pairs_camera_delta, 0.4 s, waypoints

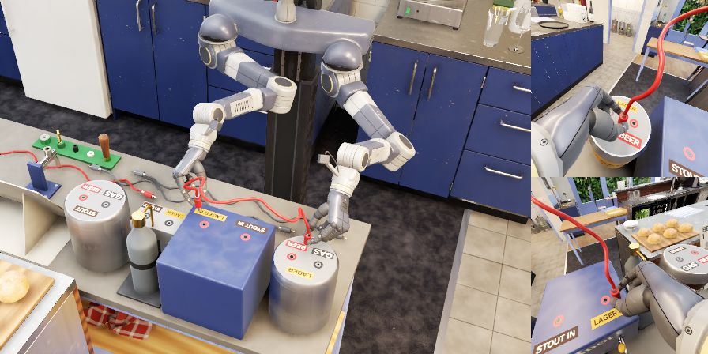R -183 59 1734, 32 95 5, -87 31 -39, 5, tips 17 34 124, 16 62 125, 7 45 62, -10 43 56, -22 42 51. L 113 155 1650, -68 67 30, -33 -65 69, 6, tips 15 -31 124, 16 -58 125, 7 -45 62, -10 -43 56, -22 -41 51. Base. Camera 1488, 3 -74 -67

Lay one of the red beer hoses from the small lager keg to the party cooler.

R: position x=+1 y=+2 z=-1 rotation rx=-0.2 ry=+0.2 rz=-0.2 grip=-5 thumb thumb_x=+1 thumb_y=+15 thumb_z=-5 index index_x=+2 index_y=-15 index_z=-5 middle middle_x=+0 middle_y=+0 middle_z=+0 ring ring_x=+0 ring_y=+0 ring_z=+0 little little_x=+1 little_y=-1 little_z=+1 | L: position x=-2 y=+1 z=-1 rotation rx=-0.1 ry=-0.3 rz=+0.0 grip=-6 thumb thumb_x=+4 thumb_y=-33 thumb_z=-15 index index_x=+7 index_y=+32 index_z=-17 middle middle_x=+0 middle_y=+0 middle_z=+0 ring ring_x=+0 ring_y=+0 ring_z=+0 little little_x=+1 little_y=+1 little_z=+1 | base forward=+0 left=+0 turn_left=+0.0
